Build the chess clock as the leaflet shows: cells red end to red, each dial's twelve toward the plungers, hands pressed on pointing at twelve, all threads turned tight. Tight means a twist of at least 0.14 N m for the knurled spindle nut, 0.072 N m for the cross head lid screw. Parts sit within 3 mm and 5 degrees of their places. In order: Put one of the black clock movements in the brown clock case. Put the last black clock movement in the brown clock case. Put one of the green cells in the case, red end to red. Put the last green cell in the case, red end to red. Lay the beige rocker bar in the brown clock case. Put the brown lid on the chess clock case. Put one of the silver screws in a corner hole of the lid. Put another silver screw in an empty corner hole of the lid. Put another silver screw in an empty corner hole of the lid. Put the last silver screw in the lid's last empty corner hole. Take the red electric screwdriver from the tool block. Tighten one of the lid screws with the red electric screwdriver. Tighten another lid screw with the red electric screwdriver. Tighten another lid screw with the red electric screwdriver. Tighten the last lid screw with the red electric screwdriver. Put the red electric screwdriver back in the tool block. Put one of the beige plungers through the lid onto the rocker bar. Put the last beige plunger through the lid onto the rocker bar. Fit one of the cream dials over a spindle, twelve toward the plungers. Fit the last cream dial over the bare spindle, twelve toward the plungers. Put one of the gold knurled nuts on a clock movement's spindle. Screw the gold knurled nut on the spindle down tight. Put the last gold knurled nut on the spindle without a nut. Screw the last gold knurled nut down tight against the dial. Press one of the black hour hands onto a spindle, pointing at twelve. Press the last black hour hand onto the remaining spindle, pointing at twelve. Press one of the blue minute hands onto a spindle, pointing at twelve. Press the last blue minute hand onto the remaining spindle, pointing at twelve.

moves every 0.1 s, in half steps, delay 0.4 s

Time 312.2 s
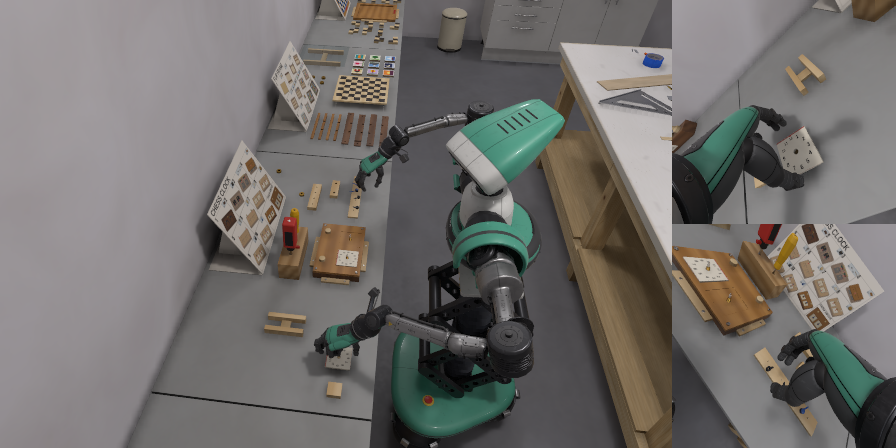C543 R530790613500600500405500468036t515521624i524572625m507572625r490540566l478539559e630738655 L503810446501600500599499488083t515502624i524404625m507404625r490460566l479461560e597734401

L500506500500502500500t500494500i500505500m500505500
Lt500494500i500505500m500505500
L500498500500498500500t500498500i500501500m500501500
Lt500495500i500504500m500503500r500500499l500500499
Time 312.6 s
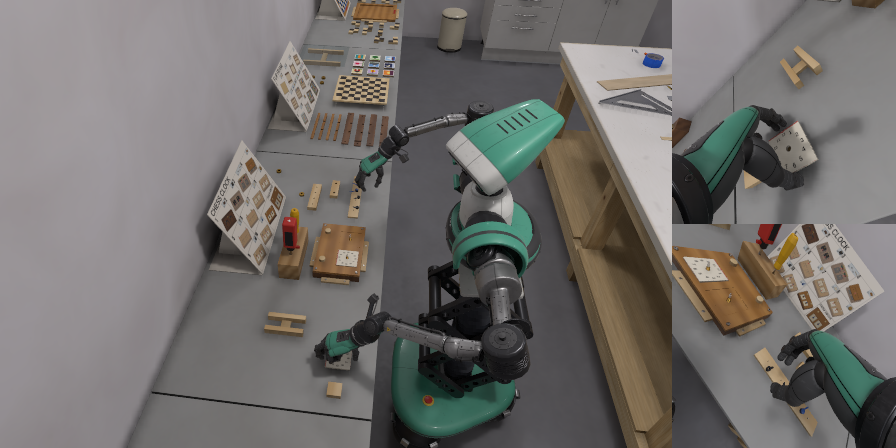C543 R530790613500600500405500468036t515521624i524572625m507572625r490540566l478539559e630738655 L503815445501600500599499488073t515498624i524410625m506410625r490460566l479461560e595736401

Lt500491501i500505501m500505500r500500497l501500497
hold
Lt500490500i500506500m500505500r500500497l501500497
Lr500500497l501500497
